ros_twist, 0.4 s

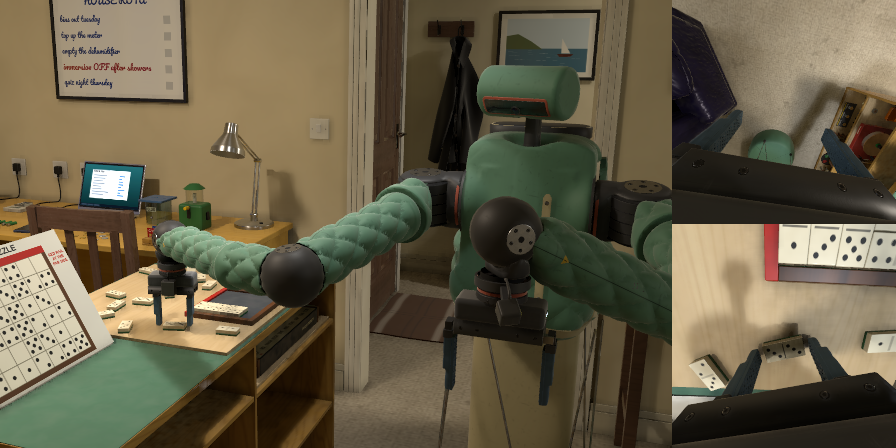R 358 -795 32, 0 0 -100, -30 95 0, 66. L 873 54 242, 0 0 -100, 0 -100 0, 110. Base. Camera 1747 164 652, -91 -35 -22, -36 93 1

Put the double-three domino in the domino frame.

right_twist: {linear: {x: 0.000, y: 0.001, z: 0.000}, angular: {x: 0.00, y: 0.00, z: 0.02}}
right_gripper: {position: 0.047}
left_twist: {linear: {x: 0.000, y: 0.000, z: 0.000}, angular: {x: 0.00, y: 0.00, z: 0.00}}
left_gripper: {position: 0.110}
cmd_vel: {linear: {x: 0.000, y: 0.000}, angular: {z: 0.000}}
